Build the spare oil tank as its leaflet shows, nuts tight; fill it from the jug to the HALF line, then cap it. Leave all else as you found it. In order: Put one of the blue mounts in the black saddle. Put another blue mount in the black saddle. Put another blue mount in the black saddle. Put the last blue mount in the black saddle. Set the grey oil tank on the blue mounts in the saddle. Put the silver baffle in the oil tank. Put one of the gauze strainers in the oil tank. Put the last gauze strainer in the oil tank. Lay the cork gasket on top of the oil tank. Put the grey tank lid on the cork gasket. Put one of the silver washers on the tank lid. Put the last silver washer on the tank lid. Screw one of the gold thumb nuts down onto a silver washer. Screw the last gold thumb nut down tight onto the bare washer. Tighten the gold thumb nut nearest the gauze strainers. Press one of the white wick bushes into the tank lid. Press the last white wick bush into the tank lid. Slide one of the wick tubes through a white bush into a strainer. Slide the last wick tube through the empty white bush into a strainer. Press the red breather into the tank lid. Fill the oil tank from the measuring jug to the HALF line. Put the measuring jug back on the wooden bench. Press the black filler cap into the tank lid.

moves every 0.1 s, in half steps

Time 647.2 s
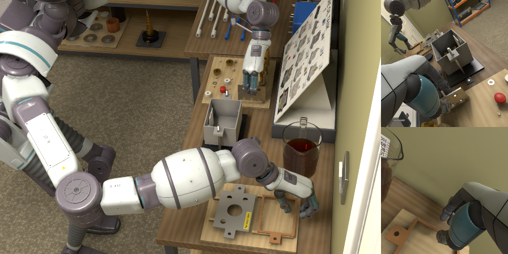C543 R549830509505600499598495481022t522537653i529579655m506579655e409785487 L527825638500600500518500598009t522457653i534428655m509427654e473760753

Lt500496500i500505500m500505500
Lt500496500i500505500m500505500
Lt499500500i500501500m500501500
Lt501492497i499504498m499503498
Lt502484494i498507497m499506496
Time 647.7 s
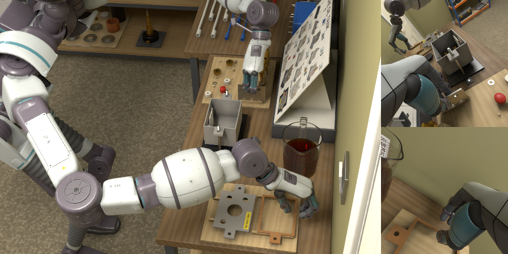C543 R549830509505600499598495481022t522537653i529579655m506579655e409785487 L527825638500600500518500598000t522453653i534433655m509433654e473760753

Lt502479492i497509496m499508495
Lt502481493
L500486500i498510496m499509496
L500464500
L500456500
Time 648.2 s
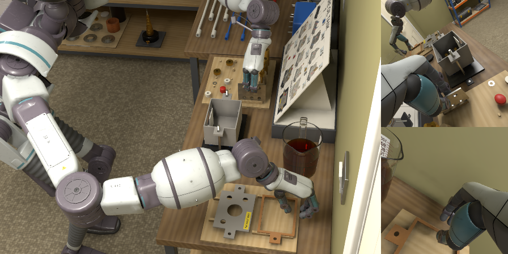C543 R549831509505600499598495481022t522537653i529579655m506579655e409785487 L527822638500600500518500598000t521451652i534434654m508433654e473759753

L500468500
L500486500
L502494500
hold
hold
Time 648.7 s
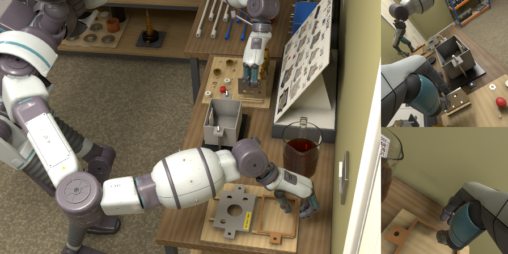C543 R549831509505600499598495481022t522537653i529579655m506579655e409785487 L527817638500600500518500598000t521451652i534434654m508433654e473758753

hold
L498454500e497474503
L498410498e498454498
Re500496498 L491384490e499448494
L481398478500504500500e505458487
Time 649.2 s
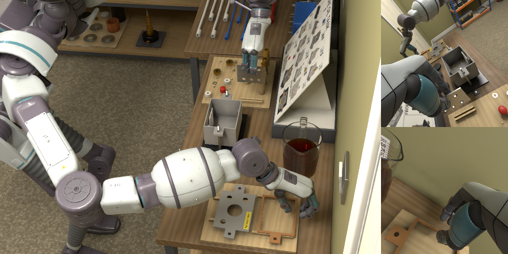C543 R549830509505600499598495481022t522537653i529579655m506579655e409784487 L526800637500600500518500598000t521451652i534434654m508433654e473750753

L463422455500512502500e510466473
L446446432498520502500e519474459
L434474419498526502500e525490449
L431484413497526503500e526494445
L429494416497524503500e527498440
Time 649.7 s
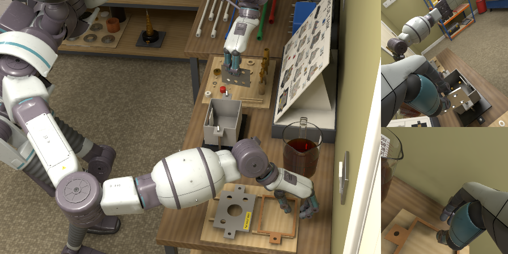C543 R549831509505600499598495481022t522537653i529579655m506579655e409784486 L511790619498600498536502593000t521451652i534434654m508433654e477745743

L432496419496522501500e524500445
L452518443498516500500e518510461
L474538469e510520481
L492552492e506526492
L500546498e502524502
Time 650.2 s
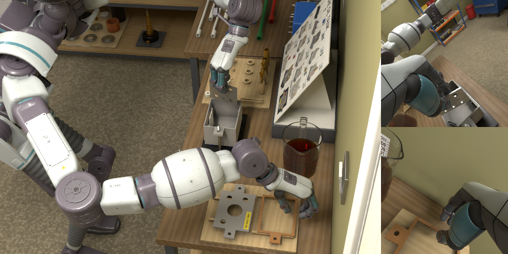C543 R549831509505600499598495481022t522537653i529579655m506579655e409784486 L503797608498600498545503589000t521451652i534434654m508433654e481748734

L500536502e499516506
L500530502e500512502
R500498500 L500516500500490500500
L500510500500478500500
L500502502498470500500
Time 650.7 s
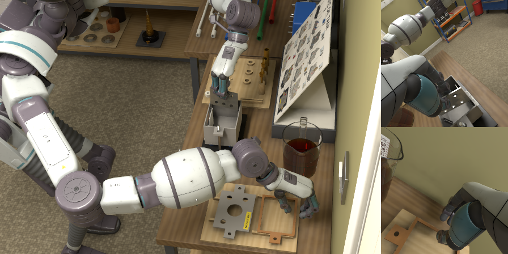C543 R549831509505600499598495481022t522537653i529579655m506579655e409784487 L503803608498600498536503593000t521451652i534434654m508433654e481750736

L500500502498470500500
L500502502500476500500
L500502498500482498500e494482512
L500500498500488498500
hold
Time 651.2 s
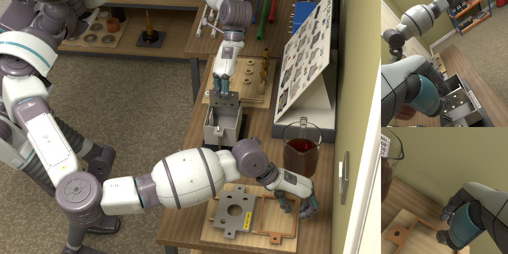C543 R549831509505600499598495481022t522537653i529579655m506579655e409784487 L503803608499600497519503598000t521451652i534434654m508433654e479746741

hold
hold
hold
hold
L500504500500498502500
L502506500498498502500
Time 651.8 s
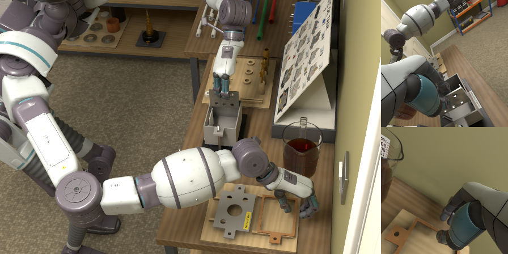C543 R549830509505600499598495481022t522537653i529579655m506579655e409784486 L503803608499600497519503598000t521451652i534434654m508433654e478746741

L502506502
L502506502498500502500
L500508500
L500510498
L500512500
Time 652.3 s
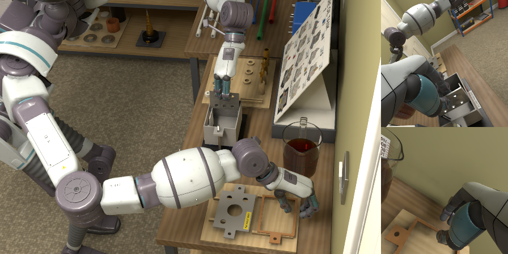C543 R549830509505600499598495481022t522537653i529579655m506579655e409784487 L503805608497600496518505598000t521451652i534434654m508433654e479748741

L500518500
L500526500
L500534500e500510502
L500538500
L500538500
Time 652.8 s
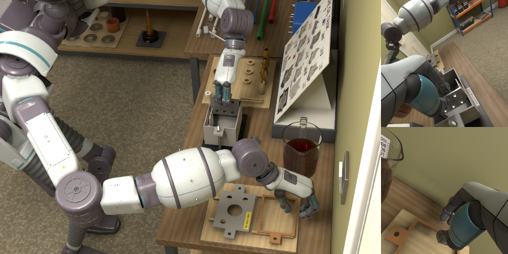C543 R550830509505600499598495481022t522537653i529579655m506579655e409784487 L503812608497600496518505598000t521451652i534434654m508433654e479751741

L498540500
L500538502
L500526500
L500514500
hold
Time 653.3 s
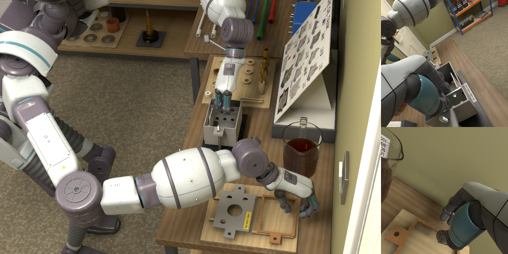C543 R550830509505600499598495481022t522537653i529579655m506579655e409784487 L503820608497600496518505598000t521451652i534434654m508433654e479755741

hold
hold
L500500500t501491497i499505498m500504498
Lt499500500i500501500m500501500
Lt500501500i500499500m500499500
hold
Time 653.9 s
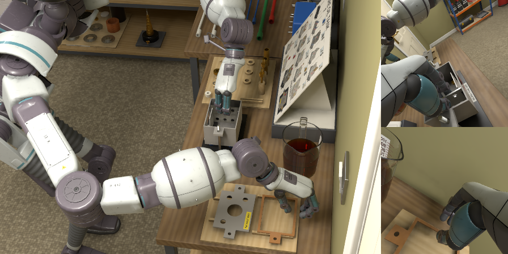C543 R549830509505600499598495481022t522537653i529579655m506579655e409784487 L503820608497600496518505598001t521453653i534432655m508432654e479756741

Lt500500499i500499500m500499500
Lt500501500i500499500m500499500
Lt500504500i500496500m500496500
Lt500505500i500496499m500496499
Lt500505500
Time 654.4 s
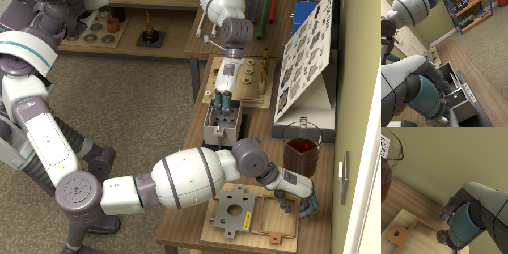C543 R549830509505600499598495481022t522537653i529579655m506579655e409784487 L503820608497600496518504598007t521455652i534428654m508428654e479755741

Lt500505500i500499500m500499500
L503478505t500505501e497484505
L507438511e494462508
L517416529500492500500t500511501i500494500m500495500
L529426555502480500500t500507501i500492500m500493500
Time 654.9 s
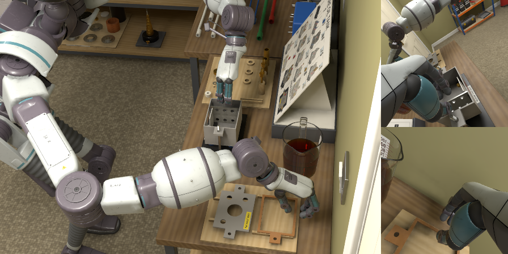C543 R550830509505600499598495481022t522537653i529579655m506579655e409784487 L505808612497600496515504599018t521463653i534424654m509424654e478750743

L543456579502472500500t500504500
Re500502500 L551478591502470500500t500502501e458484569
L554492594502468502500m500498500e458488567
L554494594502468500500e458490561
L554494594504468499500i499500500e457494561
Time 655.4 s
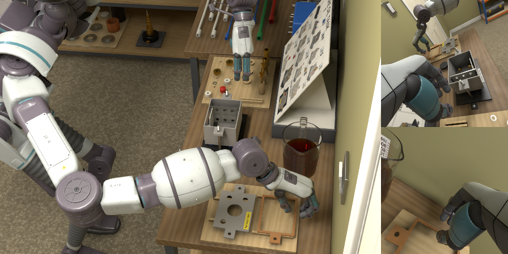C543 R550831509505600499598495481022t522537653i529579655m506579655e409784487 L518803635498600497487503599025t521465653i534420654m509419654e468746760

L552492595504470499500e459496554
L552492595504470499500e458492551
L554494594502468500500e461496546
L554496594504468499500e459500546
L556490594503468497500e464498539
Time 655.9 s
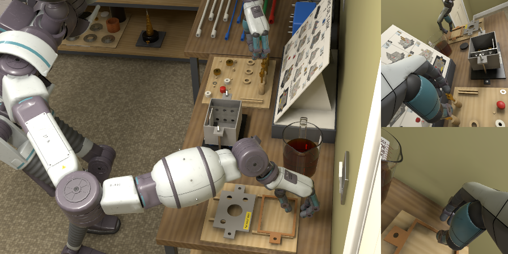C543 R550830509505600499598495481022t522537653i529579655m506579655e409784486 L532801660499600499460501592026t521465653i533420654m509419654e457745773

L550508591504470499500e467500534
L548522583502470500500
L536550566502476500500
L521574538
L510568516
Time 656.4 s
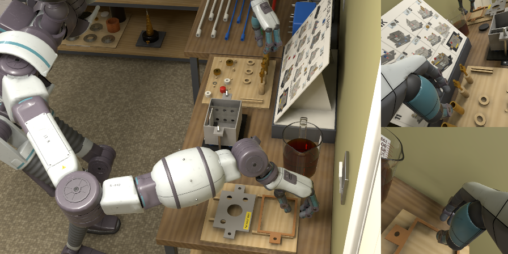C543 R549830509505600499598495481022t522537653i529579655m506579655e409784487 L541812676499600499444500583026t521465653i533420654m509419654e451748779

L503540503
L502512500
hold
hold
hold
hold
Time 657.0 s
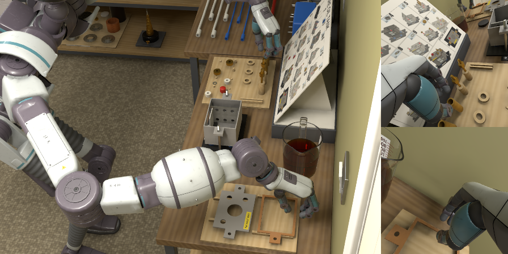C543 R549830509505600499598495481022t522537653i529579655m506579655e409784487 L541815676500600500444500583026t521465653i533420654m509419654e451751780

L500514498e502498498
L499528496502500500500e503500497
L497536497e503504497
L500532498
L500524500
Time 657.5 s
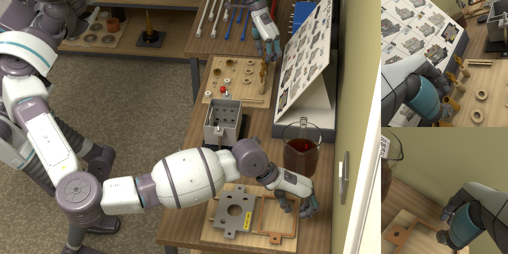C543 R549830509505600499598495481022t522537653i529579655m506579655e409784487 L541822676500600501444499583026t521465653i533420654m509419654e452751779

L500512500
L500504500
hold
Lt500497500m500501501
Lt500494500i500504501m500504501
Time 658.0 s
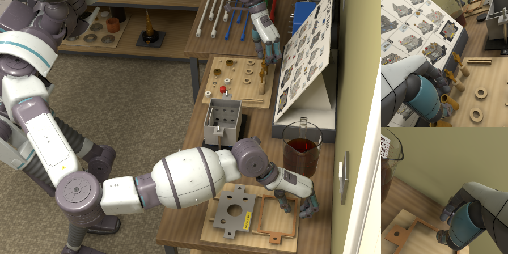C543 R549830509505600499598495481022t522537653i529579655m506579655e409784487 L541823676500600501444499583024t521463653i533420654m509419655e452752779

Li500504500m500505500
Lt500495500i500505500m500506500
Lt500495500i500506500m501506500
Lt500500499m501505500
Lt500496499i500501499m500502499
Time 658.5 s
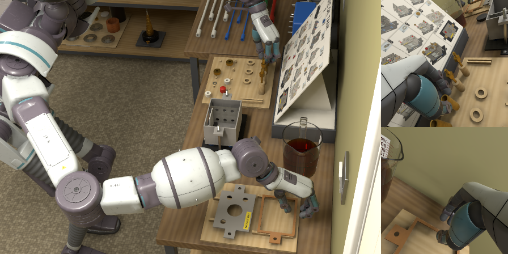C543 R549830509505600499598495481022t522537653i529579655m506579655e409784487 L541823676500600501444499583014t521460654i534427655m510426655e452752779

Lt501489496i499503498m499504497
Lt502482495i499505498m499506497
Lt502482495i499507498m499507497
L500496500t501484495
L500478500i499509497m500508496
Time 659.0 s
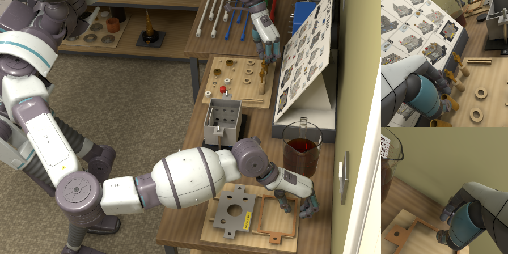C543 R549830509505600499598495481022t522537653i529579655m506579655e409784487 L541823676500600501444499583010t522456653i534425655m508426655e452752779

L500462500
L500464500i498509497m500507497
L500482500
L500496500
hold
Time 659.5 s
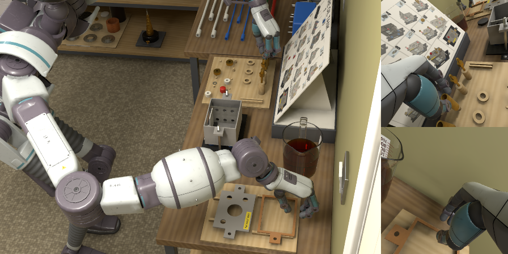C543 R549830509505600499598495481022t522537653i529579655m506579655e409784487 L541817676500600501444499583010t522456653i534425655m509427654e452750779

hold
hold
L500456500e496482501
L500412498e496468499
L495386489e494460499
L486400474500498500500e500460492
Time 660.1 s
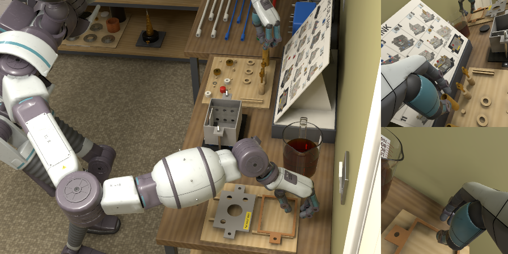C543 R549830509505600499598495481022t522537653i529579655m506579655e409784487 L541803675500600500444500583010t522456653i534425655m509427654e451746779

L475428446498486498500
L463460420498472498500
L456484405497466497500
L455494400495468495500e523464466
L454502400495470495500
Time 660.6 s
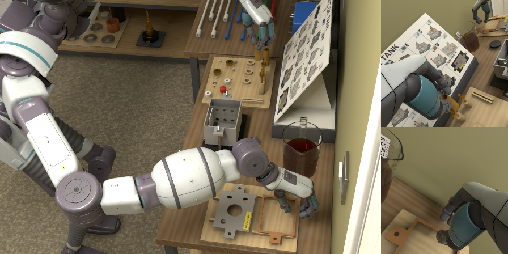C543 R549830509505600499598495481022t522537653i529579655m506579655e409784486 L533793658502600499429502571010t522456653i534425655m509427654e455737773

L454502400495470497500
L453504400495470497500
L453504400495470497500e546472430
L453504400495470497500e548466415
L455504400497470495500e550466404
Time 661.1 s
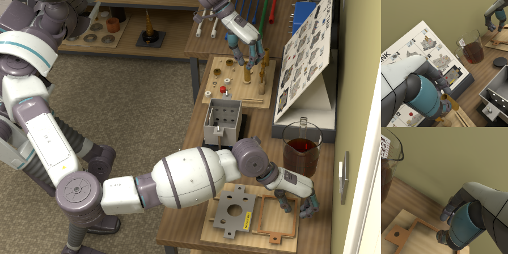C543 R550830509505600499598495481022t522537653i529579655m506579655e409784487 L522793633505600495413507549010t522456653i534425655m509427654e466729756

L455504400497470495500e550472396
L453504400495470497500e548476386
L453502400495468497500e544472377
L453504400497468497500e540472368
L453506400497470497500e534478361
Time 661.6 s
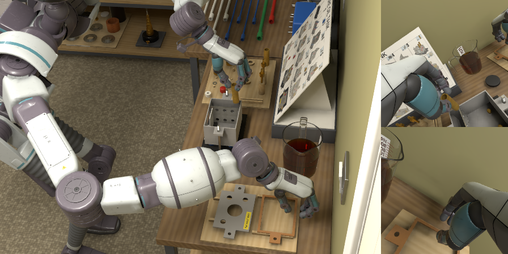C543 R550830509505600499598495481022t522537653i529579655m506579655e409784487 L510794607510599493403511523010t522456653i534425655m509427654e477722727

L455514404497472497500e528488364
L467538429497480497500e523508392
L482566459500488498500e521530430
L495584487e519542465
L500584498e516544480
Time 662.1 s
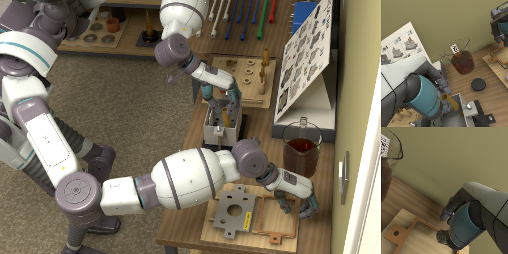C543 R549831509505600499598495481022t522537653i529579655m506579655e409784487 L502806589513599494401514505010t522456653i534425655m509427654e484726703

L500560502
L498530500t502486496i498510497m500506498
L498510500
L498504500
L500502500
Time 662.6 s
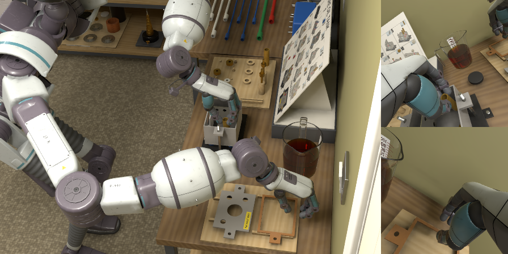C543 R549830509505600499598495481022t522537653i529579655m506579655e409784487 L502814589513599493401514505010t521456653i534426655m509427654e485730702

hold
hold
hold
L502504500500498500500
L502510500
L502512500
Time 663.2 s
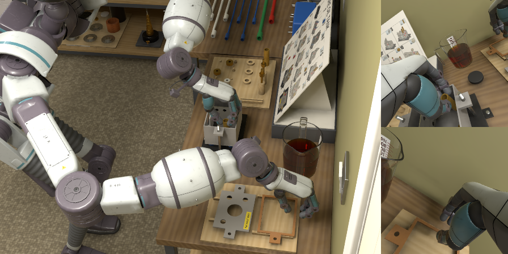C543 R549830509505600499598495481022t522537653i529579655m506579655e409784487 L502816589513599494401514504010t521456653i534426655m509427654e485731702

L502510500
L500510500
L500510500
L500506500
hold
hold
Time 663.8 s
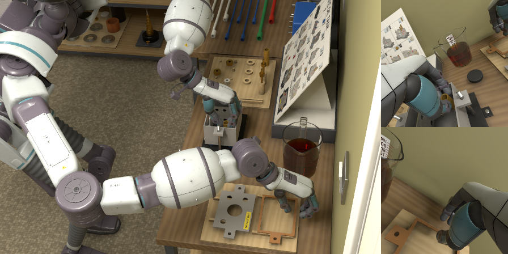C543 R549830509505600499598495481022t522537653i529579655m506579655e409784487 L503818589513599494401514504010t521456653i534426655m509427654e486733701

Lt501493498i499505498m500503499
Lt501500500i500501500m500501500
Lt500501500i500499500m500499500
hold
Lt500500499i500499500m500498500
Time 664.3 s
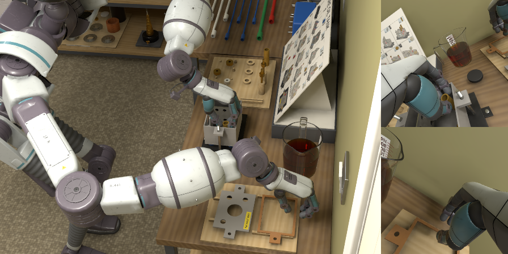C543 R549830509505600499598495481022t522537653i529579655m506579655e409784487 L503818589513599494401514504013t522459653i534424655m509426655e486733701

Li500499500m500498500
Lt500504500i500495500m500494500
Lt500505500i499495499m500493500
Li499497499m500493500
Li499500500m501494501
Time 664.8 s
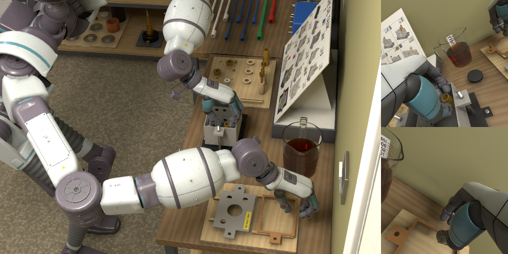C543 R549830509505600499598495481022t522537653i529579655m506579655e409784487 L502818589513599494401514504023t522464653i533419654m509420654e486733701

hold
Li500501500
hold
Lm500498501
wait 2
L504458507m500498501e491472516
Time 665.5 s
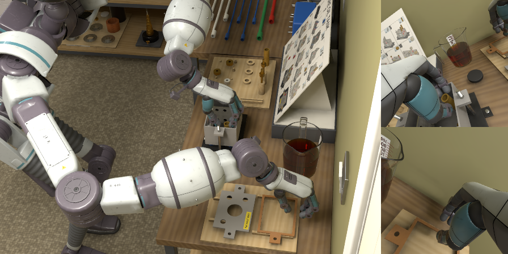C543 R549830509505600499598495481022t522537653i529579655m506579655e409784487 L502818589514599494401514504024t522464653i533421654m509420654e486733701

L511418520t500501500i500499500m500497501e481446535
L522414552500502502500m500500501e478454573
L532450585503504505500m500501500e477476604
L544480605501504506500e474496619
L548496610501504506500m500501499e470506620
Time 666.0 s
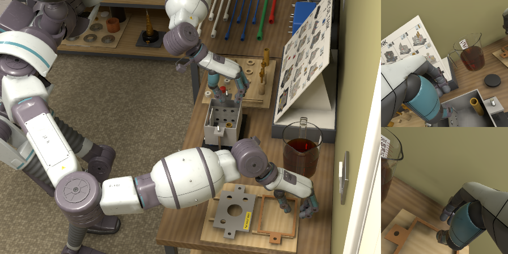C543 R549830509505600499598495481022t522537653i529579655m506579655e409784487 L509803604511599494401512506025t521465653i533420654m509418655e480725720

L548504610503504505500e468514618
L547502608503504503500e463516609
L545502609503504503500e459518606
L543502609503504503500e454520605
L546502611503504503500e452520595
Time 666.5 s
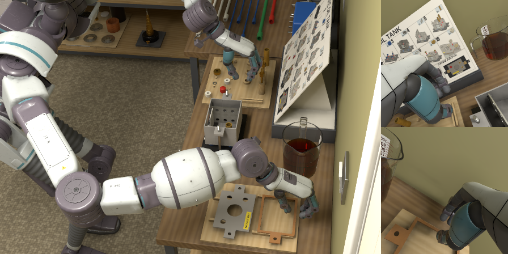C543 R549831509505600499598495481022t522537653i529579655m506579655e409784486 L520804632507600496401508511025t521465653i533420654m509419654e471729749

L547502608503504503500e449518592
L545504609501504504500e447520584
L545504609501504504500e446524580
L546502611503504503500e447520572
L546502611503504505500e451524563
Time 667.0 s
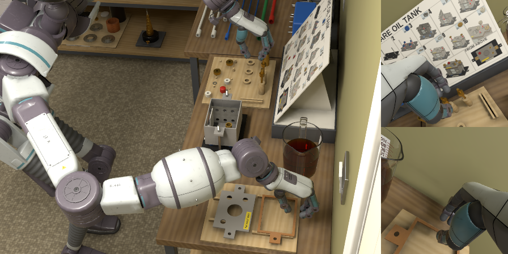C543 R549830509505600499598495481022t522537653i529579655m506579655e409784487 L530805657504600497401505514025t521465653i533420654m509419654e457734770

L545502609503504503500e450520559
L545504607503504503500e454522551
L541516597503504503500e462522541
L535530582e472524531
L523544554500502502500e486524518
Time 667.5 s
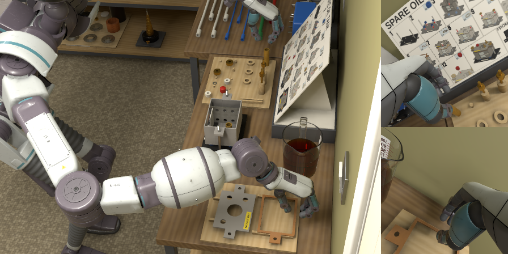C543 R549830509505600499598495481022t522537653i529579655m506579655e409784487 L542808686500600500402501518025t521465653i533420654m509419654e447740782

L512548526e494518510
L504538507
L500518500
hold
hold
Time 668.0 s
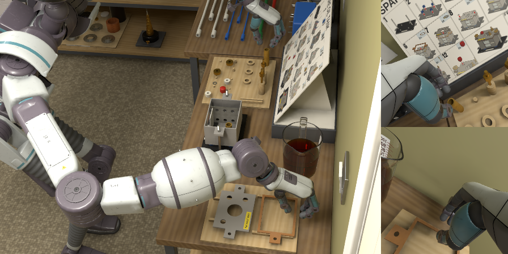C543 R549830509505600499598495481022t522537653i529579655m506579655e409784487 L543815689500600500402500519025t521465653i533420654m509419654e446743783

L500500500
hold
L500504500
L500516498
L501528496
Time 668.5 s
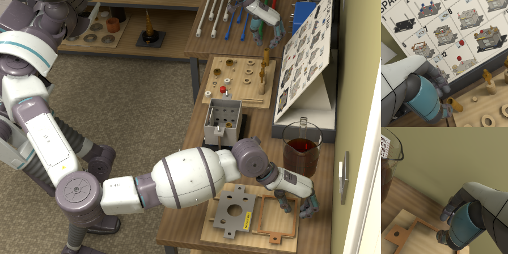C543 R549830509505600499598495481022t522537653i529579655m506579655e409784487 L543816689500600500402500519025t521465653i533420654m509419654e446743783

L502536498502500500500
L502534500
L500524500
L500512500
hold
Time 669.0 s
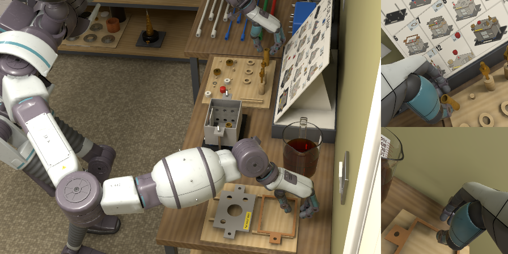C543 R549830509505600499598495481022t522537653i529579655m506579655e409784487 L544823689500600501402500519025t521465653i533420654m509419654e448746782

hold
L500500500m500501500
Lt500497500i500504500m500505500
hold
Lt500497500i500504500m500505500
Lt500497500i500504500m500505500
Li500504500m500505500
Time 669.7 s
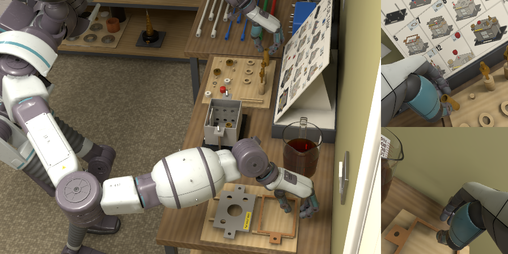C543 R549830509505600499598495481022t522537653i529579655m506579655e409784487 L544823689500600500402500519016t522461653i533424654m509426654e448746782

Lt500497500i500504500m500505500
Lt500499500i500501500m500501500
Lt501492498i499502499m500503498
Lt501486496i499505498m499505497
L500498500t501489497i499504499m499504498
